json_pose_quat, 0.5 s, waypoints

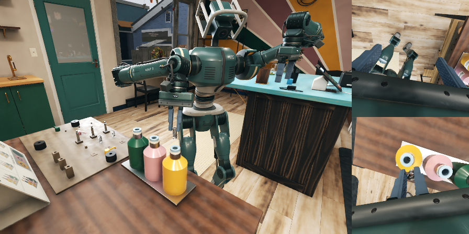R 473 -346 1050, 26 -12 -96, -44 -90 0, 16. L 401 142 1194, 0 0 -100, 47 -88 0, 110. Base. Camera 984 -482 1307, -89 25 -38, 26 97 2
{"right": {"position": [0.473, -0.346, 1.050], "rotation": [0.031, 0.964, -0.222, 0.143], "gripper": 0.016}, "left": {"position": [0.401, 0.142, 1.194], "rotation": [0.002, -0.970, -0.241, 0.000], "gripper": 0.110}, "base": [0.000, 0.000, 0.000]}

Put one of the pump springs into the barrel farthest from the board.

{"right": {"position": [0.480, -0.342, 1.045], "rotation": [0.029, 0.966, -0.215, 0.143], "gripper": 0.000}}
